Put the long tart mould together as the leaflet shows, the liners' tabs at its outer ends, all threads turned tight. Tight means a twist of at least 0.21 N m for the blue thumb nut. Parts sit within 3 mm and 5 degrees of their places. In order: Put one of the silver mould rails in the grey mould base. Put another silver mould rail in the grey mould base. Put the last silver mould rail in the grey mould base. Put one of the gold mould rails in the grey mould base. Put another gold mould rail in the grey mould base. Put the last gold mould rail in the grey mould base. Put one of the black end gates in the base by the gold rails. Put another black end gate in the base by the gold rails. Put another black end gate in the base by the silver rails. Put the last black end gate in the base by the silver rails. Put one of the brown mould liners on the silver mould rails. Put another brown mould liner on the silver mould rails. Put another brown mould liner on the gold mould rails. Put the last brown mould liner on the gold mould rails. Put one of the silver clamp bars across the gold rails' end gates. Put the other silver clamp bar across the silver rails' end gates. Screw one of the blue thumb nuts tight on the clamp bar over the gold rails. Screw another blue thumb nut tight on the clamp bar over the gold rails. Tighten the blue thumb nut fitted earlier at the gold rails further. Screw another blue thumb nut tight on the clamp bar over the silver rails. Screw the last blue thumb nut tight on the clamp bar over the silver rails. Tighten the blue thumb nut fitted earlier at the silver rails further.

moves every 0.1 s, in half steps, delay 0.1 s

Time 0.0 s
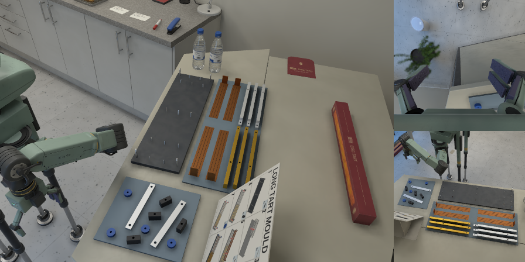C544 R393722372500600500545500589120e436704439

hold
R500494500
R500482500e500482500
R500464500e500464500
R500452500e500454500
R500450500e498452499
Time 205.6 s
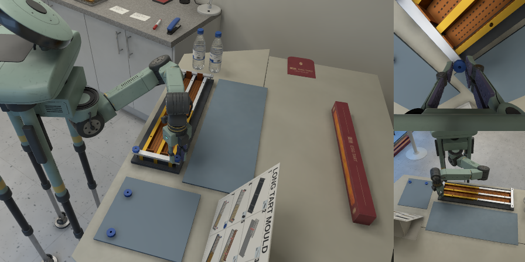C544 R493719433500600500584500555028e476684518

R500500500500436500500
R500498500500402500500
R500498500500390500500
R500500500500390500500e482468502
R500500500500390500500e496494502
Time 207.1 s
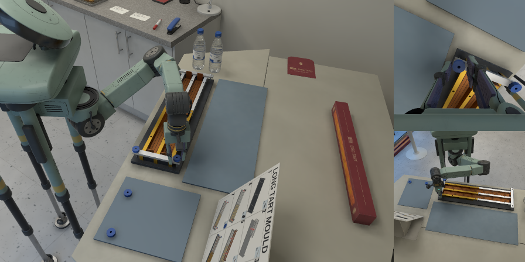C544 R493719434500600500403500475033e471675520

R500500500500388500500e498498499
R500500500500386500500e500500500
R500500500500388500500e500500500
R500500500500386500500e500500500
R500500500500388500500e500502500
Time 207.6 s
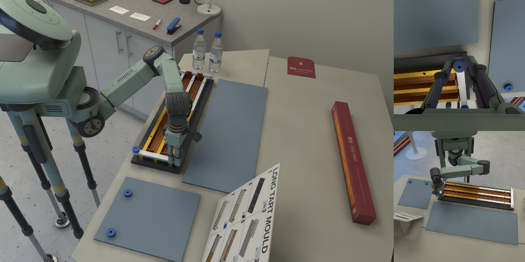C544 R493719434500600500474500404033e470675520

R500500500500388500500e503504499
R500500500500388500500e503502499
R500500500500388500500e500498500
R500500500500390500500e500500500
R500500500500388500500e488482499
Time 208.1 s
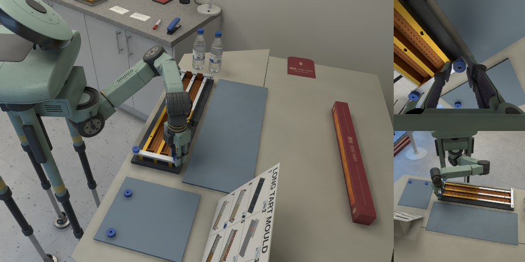C544 R493719434500600500570500428033e471675520

R500500500500394500500e484474499
R500500500500432500500
Re500498500
R500500500500496500500
hold
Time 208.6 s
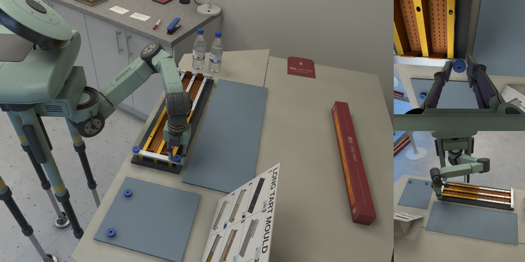C544 R493719434500600500598500481033e468671520

hold
R500500500500516500489
R500500500500536500500
R500500500500568500500
R500500500500598500500e529550496
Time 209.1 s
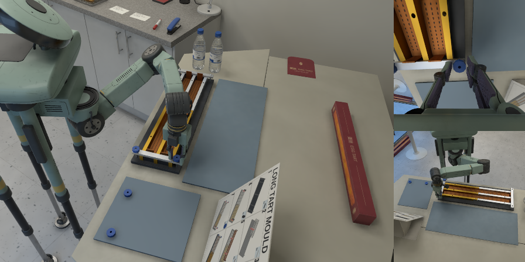C544 R493719433500600500593500464033e470673520

R500500500500612500500
R500500500500612500500e521536495
R500500500500610500500e511518495
R500500500500612500500e501500498
R500500500500614500495e501500498
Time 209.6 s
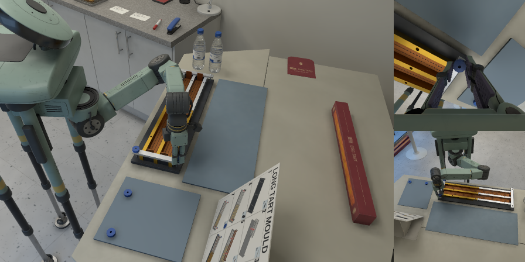C544 R493719434500600500519500402026e475683519

R500500500501614498500e501500498
R501500498500612500500e500500500
R501500498500616500500e501502498
R500500500500612500500e498496499
R500500500500612500500e500500500
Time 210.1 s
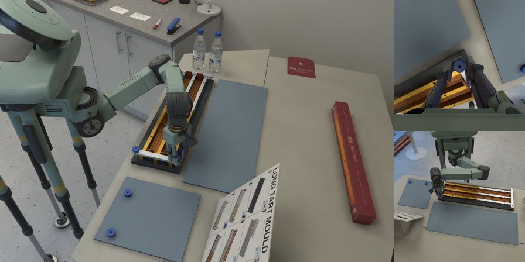C544 R493719434500600500424500435026e475683519

R498500499500612500500e501500498
R498500499500614500500e500500500
R498500499500612500500e503504499
R498500499500614500500e500500500
R498500499500614500500e500502500
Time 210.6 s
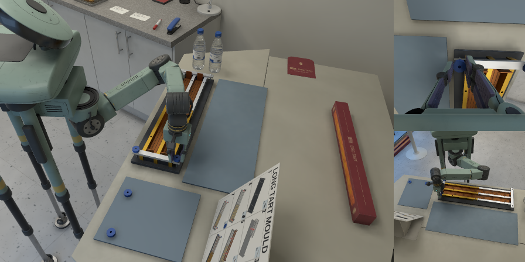C544 R493719434500600500406500534026e476684519

R498500499500612500500e500500500
R498500499500614500500e499498502
R497500501500612500500e501502498
R497500501500614500500e499498497
R497500501502612501500e494488501
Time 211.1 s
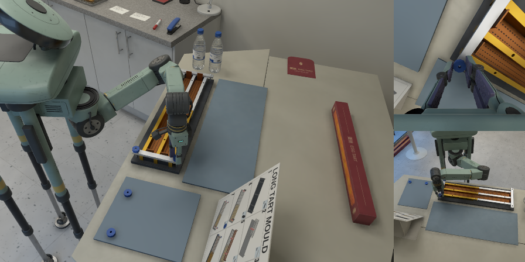C544 R493719433501600500481500598026e476684518

R497500501502614501500e498494499
R499500502500614500500e497496501
R499500502500614500500e507512497
R499500502502600501510
R499500502502552501507
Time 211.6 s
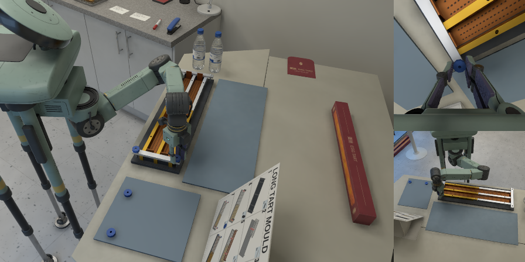C544 R493719433500600500575500566026e476684519

R500500500500490500500
R500500500500436500500
R500500500500402500500e473452508
R500500500500390500500
R500500500500386500500
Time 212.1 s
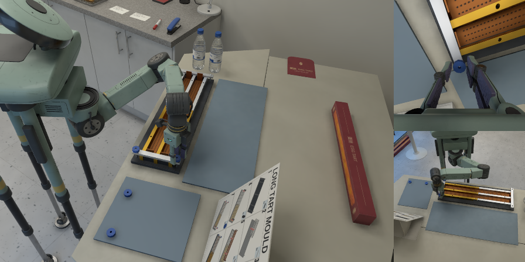C544 R493720434500600500546500589033e474681519

R500500500500388500500e485476504
R500500500498386499500e497498505
R500500500498388499500e496496502
R500500500500386500500e499498502
R500498500500388500500e504506501
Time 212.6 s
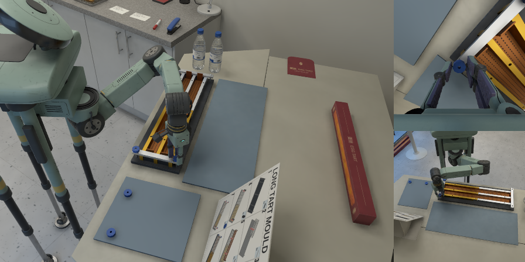C544 R493719434500600500446500584033e470675520

R500500500500388500500e500500500
R500500500500386500500e500500500
R500500500500388500500e503506499
R500500500500386500500e499498502
R500500500500388500500e500500500
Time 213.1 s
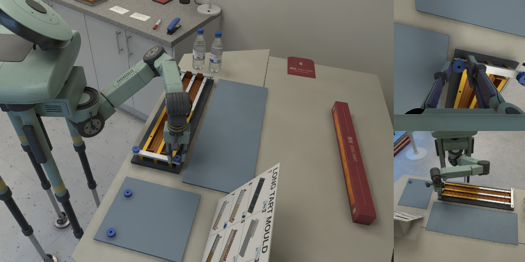C544 R493719434500600500400500495033e471675520

R500500500500390500500e503506499
R500500500500390500500e499500502
R500500500500388500500e500498500
R500500500500386500500e497494501
R500500500500386500500e498498499
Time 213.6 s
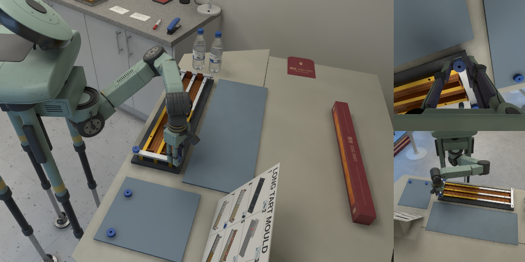C544 R493719434500600500453500412033e471675520

R500500500500386500500e503506499
R500500500500388500500e500500500
R500500500500386500500e498496499
R500500500500388500500e504506498
R500500500500386500500e496494499
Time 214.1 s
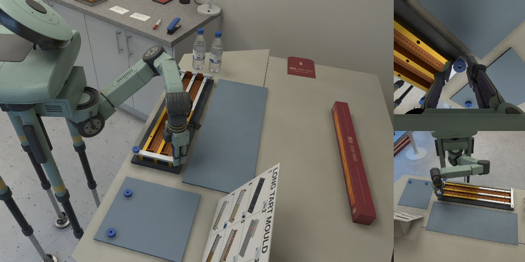C544 R493719434500600500553500415033e470674520

R500500500500388500500e496492499
R500500500500396500500e491484499
R500500500500434500500
R502500501500474500500
hold
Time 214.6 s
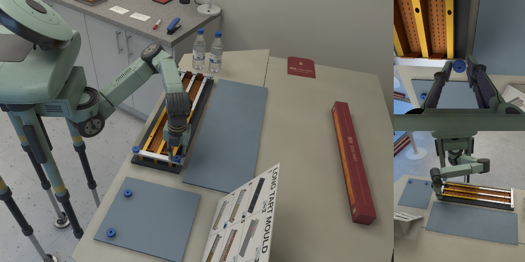C544 R493719434500600500598500481033e469672520

R500500500500500500500
hold
R498500499500502500489
R500500500500516500500
R500500500500536500500
R500500500500568500500e524538497
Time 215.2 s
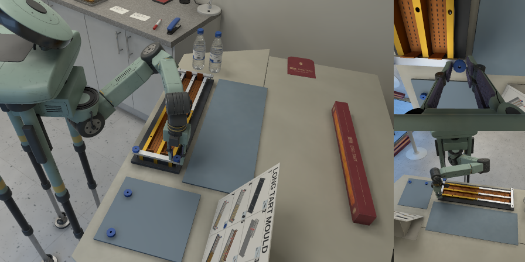C544 R493719434500600500597500477027e469672520

R500500500500596500500
R500500500500608500494
R500500500500612500500e521534495
R500500500500614500500e512520496
R500500500500612500500e501502498
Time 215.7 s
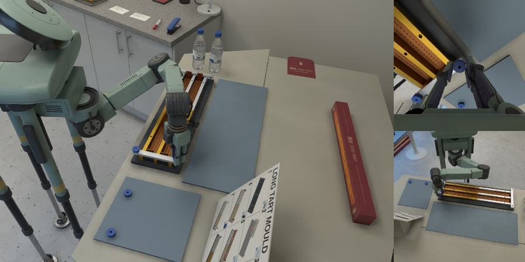C544 R493719434500600500547500412026e475683519

R500500500500614500500e501502498
R500500500500612500500e501502498
R500500500500614500500e498496499
R498500499500612500500e501502498
R498500499500612500500e500498500
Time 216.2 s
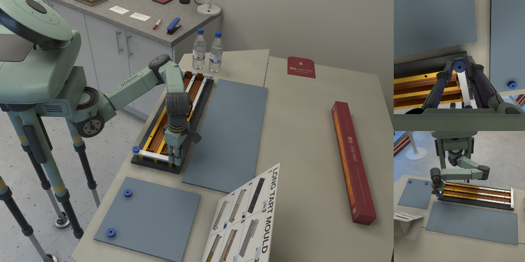C544 R493719434500600500448500415026e475683519

R498498499500614500500e501500498
R500498500500614500500e501500498
R500498500500612500500e498496499
R498498499500614500500e501502498
R498498499500612500500e500500500
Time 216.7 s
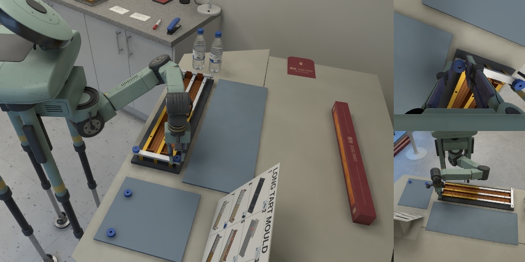C544 R493720434500600500400500503026e475684519

R499498502500612500500e494490501
R499498502500612500500e498496499
R499498502500614500500e498496499
R500498500500614500500e501500498
R500498500500612500500e501500498
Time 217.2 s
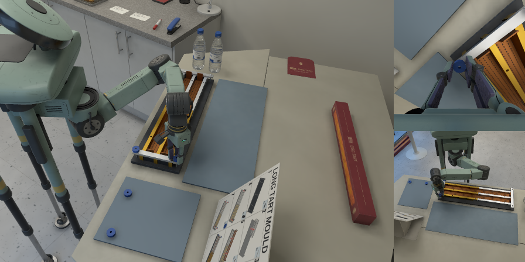C544 R493720433500600500452500588026e475683519

R500498500500614500500e500498500
R499498502500612500500e503504499
R499498502500612500500e500500500
R500498500500614500500e504510501
R500498500500604500510
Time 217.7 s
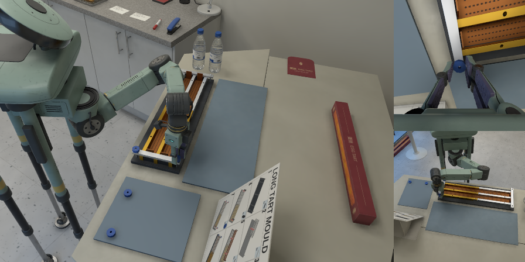C544 R493720433500600500552500586026e476683519

R500498500500550500507
R500500500500488500500
R500502500500436500500
R500502500500404500500e474454509
R500500500500392500500
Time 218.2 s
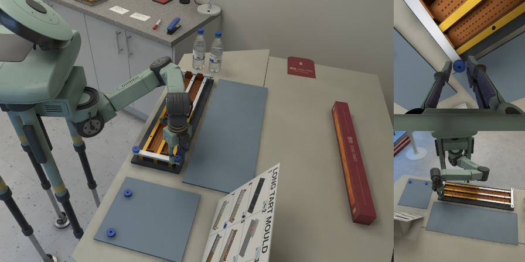C544 R493720434500600500570500572033e476684518

R500498500500386500500
R500500500500386500500e482472505
R500500500498388499500e496498502
R500500500498388499500e497500505
R500500500500386500500e500500500
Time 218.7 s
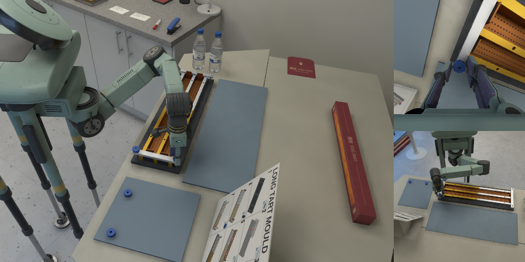C544 R493720433500600500475500597033e471675519

R500500500500390500500e506506499
R500500500500388500500e500500500
R500500500500388500500e500500500
R500500500500388500500e497496501
R500500500500386500500e497496501
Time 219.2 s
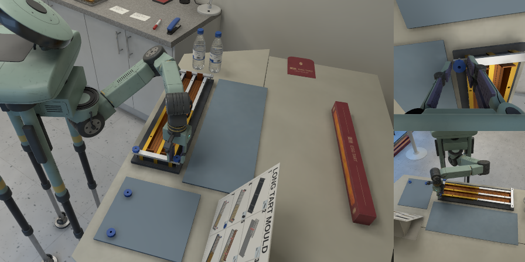C544 R493720434500600500404500527033e471675520

R500500500500386500500e503504499
R500500500500388500500e500500500
R500500500500386500500e500500500
R500500500500388500500e503506499
R500500500500388500500e500500500
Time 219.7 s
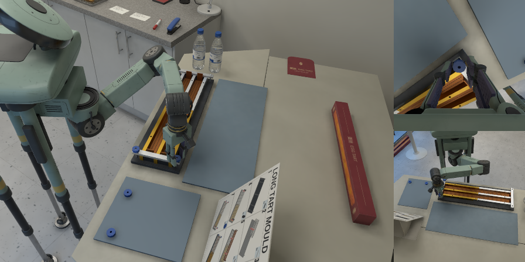C544 R493720434500600500429500430033e470675520

R500500500500388500500e498496499
R500500500500390500500e500498500
R500500500500388500500e500500500
R500500500500386500500e500500500
R500500500500386500500e501502498
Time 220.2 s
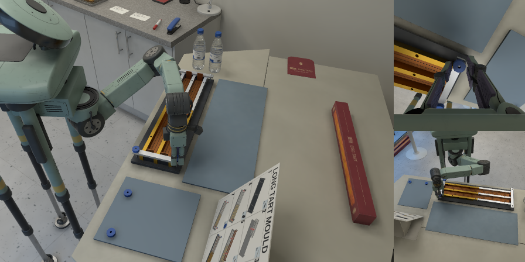C544 R493720434500600500524500403033e470675520

R500500500500388500500e496494499
R500500500500386500500e498498499
R500500500500392500500e494488498
R500500500500434500500
hold
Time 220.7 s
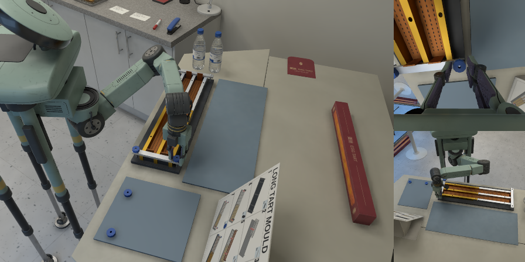C544 R493720433500600500596500471033e470673520

R500500500500496500500
R500500500
hold
R500500500500504500489
R500500500500516500500
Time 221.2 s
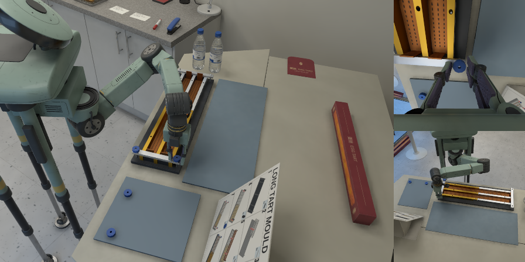C544 R493720434500600500598500482033e469672520

R500500500500536500500
R500500500500568500500e523538498
R500500500500596500500
R500500500500610500500
R500500500500612500494e521536495
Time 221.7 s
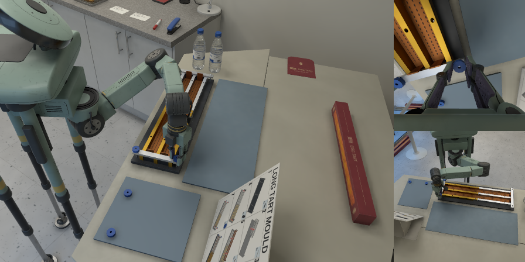C544 R493720434500600500579500439026e473679519

R500500500500612500500e512522496
R500500500500614500500e501500498
R500500500500612500500e498496499
R500500500500612500500e501502498
R498500499500614500500e501498496
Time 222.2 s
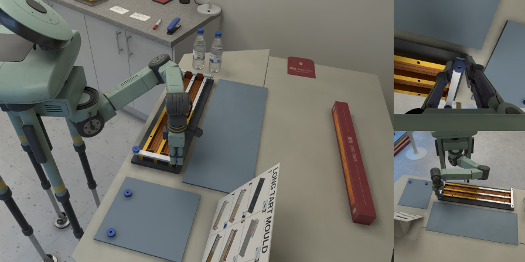C544 R493720434500600500487500401026e475684519

R498500499500612500500e498494499
R498500499500612500500e497494501
R498500499500614500500e497494501
R498500499500614500500e501502498
R498500499500612500500e498496499
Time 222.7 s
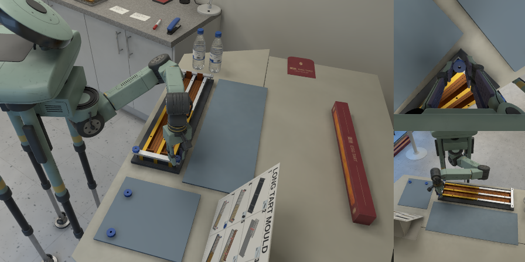C544 R493720434500600500408500462026e475683519

R498498499500612500500e501500498
R498498499500614500500e501500498
R498498499500614500500e500498500
R498498499500614500500e503504499
R498498499500610500500e500498500
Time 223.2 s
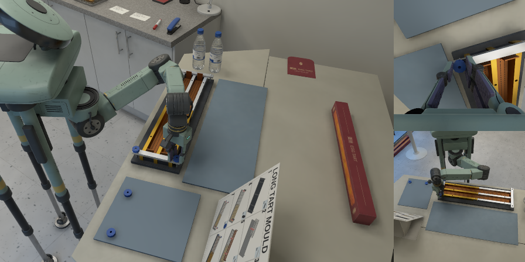C544 R493720434500600500421500561026e475683519

R498498499500612500500e500502500
R500498500500616500500e500500500
R500498500500612500500e499498502
R500498500500614500500e503504499
R500498500500614500500e498496499
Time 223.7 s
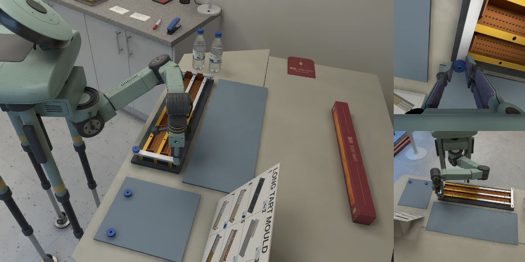C544 R493720433500600500512500599026e475683519

R500498500500612500500e504508498
R500498500500602500510
R500498500500554500507
R500500500500490500500
R498502499500436500500
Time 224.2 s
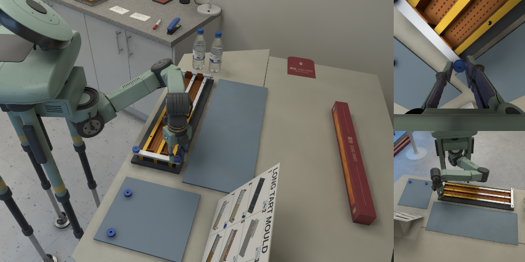C544 R493720434500600500584500555031e477687518

R500500500500404500500e474452509
R500500500500390500500
R500500500500388500500
R500500500500388500500e483474503
R500498500500386500500e497496501
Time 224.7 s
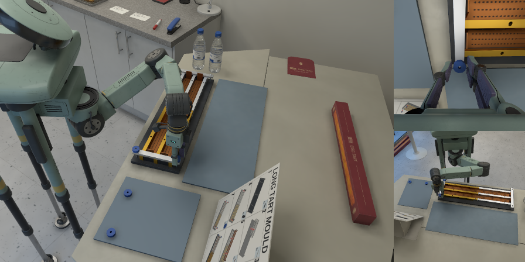C544 R493720433500600500517500599033e472676519

R500500500498388499500e498500503
R500500500498388499500e501504503
R500500500500388500500e496496502
R500500500500388500500e497496501
R500500500500388500500e503504499
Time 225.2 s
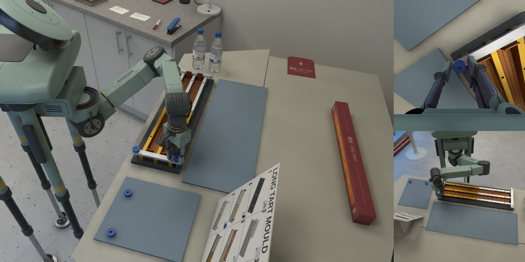C544 R493720433500600500423500563033e471675520

R500500500500388500500e502502501
R500500500500386500500e499498502
R500500500500388500500e502504501
R500500500500388500500e500502500
R500500500500388500500e499498502
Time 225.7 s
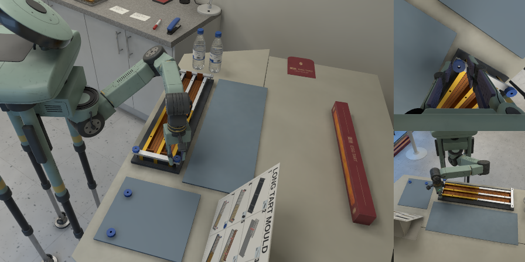C544 R493720434500600500406500465033e471675520

R500500500500388500500e499498502
R500500500500388500500e500500500
R500500500500388500500e500502500
R500500500500388500500e500502500
R500500500500386500500e500500500
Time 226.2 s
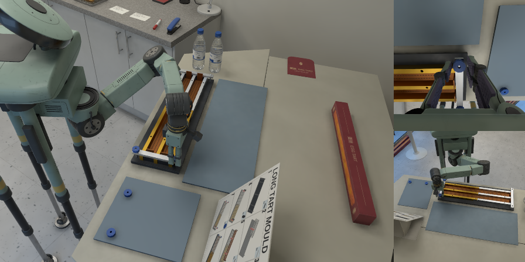C544 R493720433500600500483500402033e471675520

R500500500500386500500e503502499
R500500500500388500500e503502499
R500500500500388500500e496492499
R500500500500388500500e494490498
R500500500500394500500e493490500
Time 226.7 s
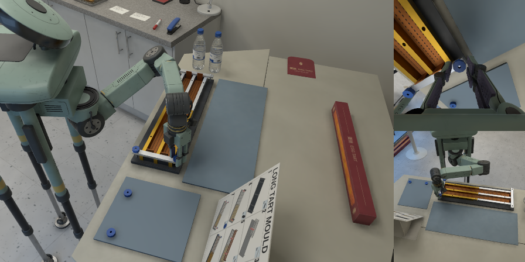C544 R493720433500600500576500435033e470675520

R500500500500436500500
R500500500500476500500
R500500500
hold
R500500500500500500467
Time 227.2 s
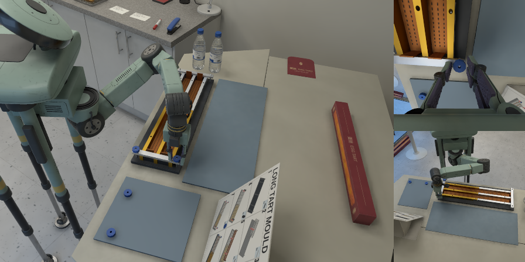C544 R493720433500600500598500481033e469672520

hold
hold
hold
hold
hold
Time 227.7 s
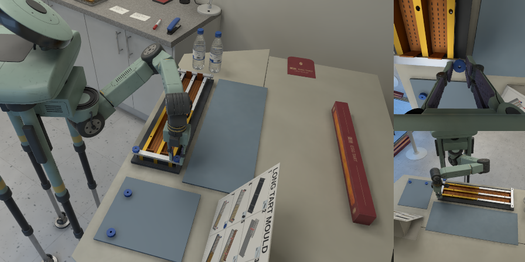C544 R493720433500600500598500481026e469672520

hold
hold
R500500500500508500500
R500500500500546500500
R500500500500588500500e528546497
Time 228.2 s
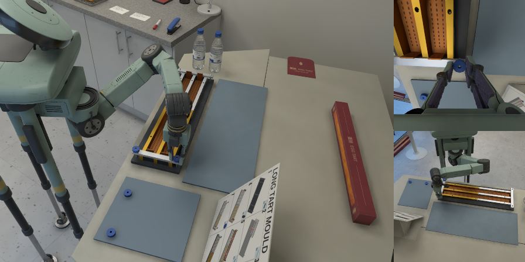C544 R493720433500600500597500476025e469673520

R500500500500610500500
R500500500500612500500
R500500500500614500500e514526497
R500500500500614500500e501502498
R500500500500612500500e501502498
